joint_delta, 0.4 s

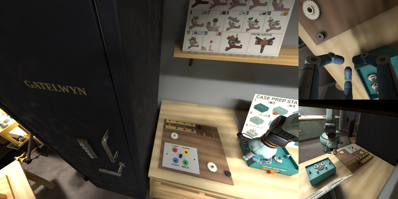R joints 30 25 110 5 40 22, 395 -226 963, 0 1 -100, 57 -82 -1, 22, tips 0 -19 133, 16 9 133, -17 9 133. Torso joints 305. Base. Camera 53 227 1567, 74 15 -65, 20 -98 0

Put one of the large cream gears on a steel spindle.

R401448633483409457501t500500500i500500500m500499500 B500500500
